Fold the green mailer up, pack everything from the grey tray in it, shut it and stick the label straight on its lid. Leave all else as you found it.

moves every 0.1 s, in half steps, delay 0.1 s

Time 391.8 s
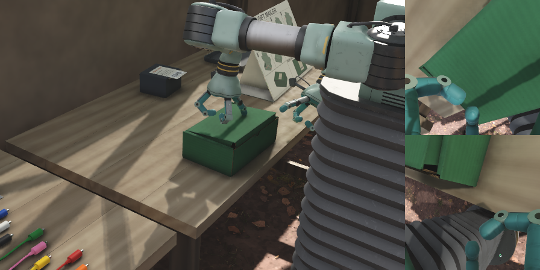C528 R580676597448576462561565545083t500388626i516510608m484509609e670603647 L518664570489599488568516571086t500615624i516491608m484490608e506577514

R527424562490510514500 Lt500496503
R524424561489510515500 L500500497t500497502
R524424561489510515500 L494474495t500495503
R522430558490510514500 L486450488498498501500t500495503
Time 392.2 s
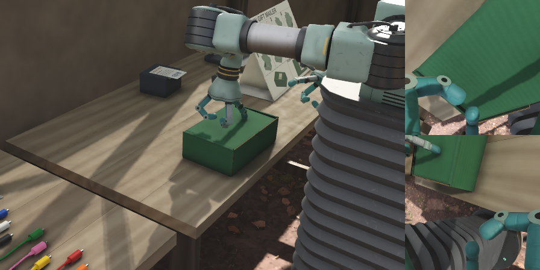C528 R585663609439569461558572538084t500388626i516510608m484509609e683591646 L518666570489599489569516571085t500613625i516491608m484490608e506579515

R515450538 L467446464500492503500t500496502
R508474514496504505500 L452456436500488500500t500501500
L438474414502484499500t500503499
L433482406502482499500
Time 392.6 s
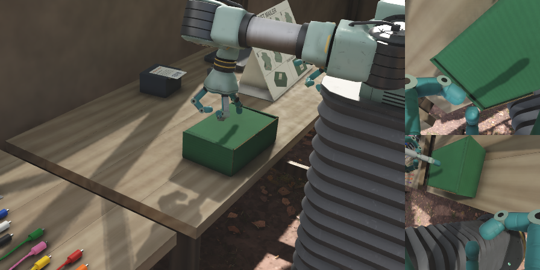C528 R588654617433563461554578532084t500388626i516510608m484509609e690585644 L514659565489599488566517573082t500609628i516491608m484490608e504573509

L431488404502482499500t500501499
R500498497 L433488406502482499500
L435488406502482499500
L435488406502482499500
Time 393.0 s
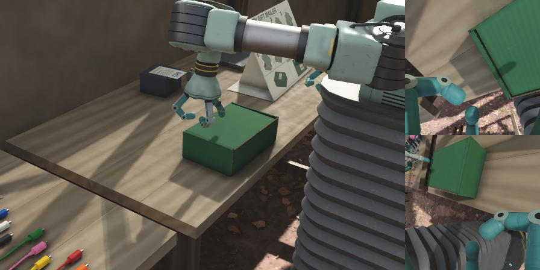C528 R587654617433563461554578531084t500388626i516510608m484509609e690585644 L502656549491599488558515580084t500611627i516491608m484490608e498571491

L435488406502482499500
L440490413502482499500
L460492440
L481496470500494500500
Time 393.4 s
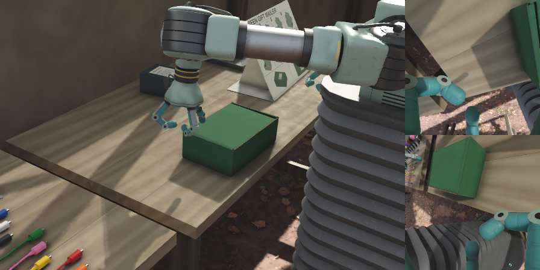C528 R588654617433563461554578531084t500388626i516510608m484509609e690585644 L491655533493599488549514586084t500611626i516491608m484490608e497569475

hold
hold
hold
hold
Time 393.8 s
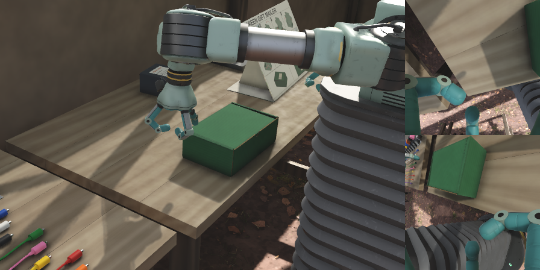C528 R588654617433563461554578531084t500388626i516510608m484509609e690585644 L488654530494599488546513588084t500611626i516491608m484490608e497569471

hold
R499496496 L499498496
R499496496 L499498496
hold
